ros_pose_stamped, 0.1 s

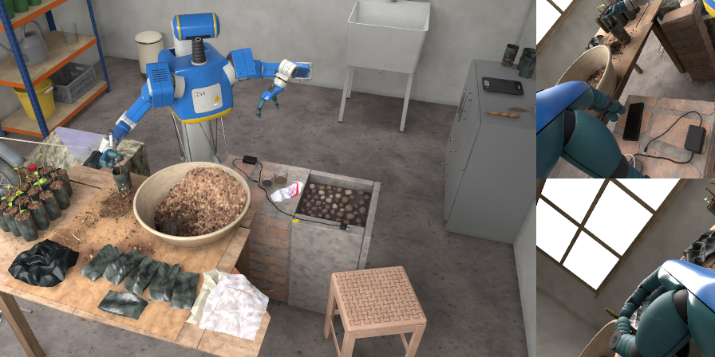R 409 -531 884, 86 50 14, 50 -87 2, 0, tips 18 38 106, 19 52 108, 7 45 63. L 400 204 936, 0 0 -100, -17 98 0, 96, tips 15 12 123, 21 -106 124, 4 -106 125. Base. Camera 2153 -732 2137, -68 37 -63, 47 88 0
right_pose: {position: {x: 0.4090, y: -0.5309, z: 0.8843}, orientation: {x: -0.631, y: -0.177, z: -0.731, w: 0.189}}
right_gripper: {position: 0.0000}
right_thumb: {thumb_x: 0.0177, thumb_y: 0.0377, thumb_z: 0.1064}
right_index: {index_x: 0.0191, index_y: 0.0518, index_z: 0.1080}
right_middle: {middle_x: 0.0068, middle_y: 0.0449, middle_z: 0.0630}
left_pose: {position: {x: 0.4001, y: 0.2041, z: 0.9358}, orientation: {x: 0.087, y: -0.996, z: 0.000, w: 0.001}}
left_gripper: {position: 0.0960}
left_thumb: {thumb_x: 0.0152, thumb_y: 0.0120, thumb_z: 0.1231}
left_index: {index_x: 0.0212, index_y: -0.1057, index_z: 0.1242}
left_middle: {middle_x: 0.0041, middle_y: -0.1062, middle_z: 0.1253}
base: {forward: 0.0000, left: 0.0000, turn_left: 0.000}

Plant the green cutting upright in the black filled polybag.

right_pose: {position: {x: 0.4087, y: -0.5315, z: 0.8709}, orientation: {x: -0.631, y: -0.176, z: -0.731, w: 0.189}}
right_thumb: {thumb_x: 0.0178, thumb_y: 0.0424, thumb_z: 0.1040}
right_index: {index_x: 0.0200, index_y: 0.0473, index_z: 0.1054}
right_middle: {middle_x: 0.0068, middle_y: 0.0450, middle_z: 0.0630}
left_pose: {position: {x: 0.4000, y: 0.2038, z: 0.9359}, orientation: {x: 0.087, y: -0.996, z: -0.001, w: 0.001}}
base: {forward: 0.0001, left: 0.0002, turn_left: 0.000}
